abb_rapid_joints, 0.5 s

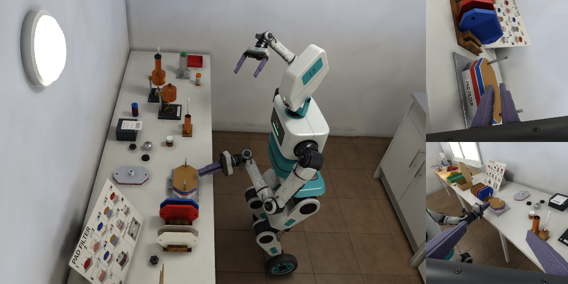R joints 92 131 -54 109 -24 91 -30, 228 -407 390, 55 67 -50, 62 -73 -28, 128. L joints 24 9 -66 109 -53 -90 151, 523 60 92, 96 24 -16, 20 -13 97, 13. Torso joints 312. Base. Camera 755 1380 1553, -15 -72 -68, -99 14 7
T_ROB_R: MoveAbsJ [92.1,130.6,-54.4,109.3,-23.7,91.3,-30.1], vmax, fine, tool0;
T_ROB_R: g_MoveTo 128.0;
T_ROB_L: MoveAbsJ [23.8,9.1,-66.2,108.5,-53.4,-90.2,151.4], vmax, fine, tool0;
T_ROB_L: g_MoveTo 13.0;
Set_torso [312.2];
Set_base [0.0,0.0,0.0];

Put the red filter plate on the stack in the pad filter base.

T_ROB_R: MoveAbsJ [92.0,130.6,-54.3,109.2,-23.7,91.3,-30.0], vmax, fine, tool0;
T_ROB_L: MoveAbsJ [30.5,19.3,-62.8,119.0,-34.9,-88.2,128.4], vmax, fine, tool0;
Set_base [-0.1,0.0,0.0];
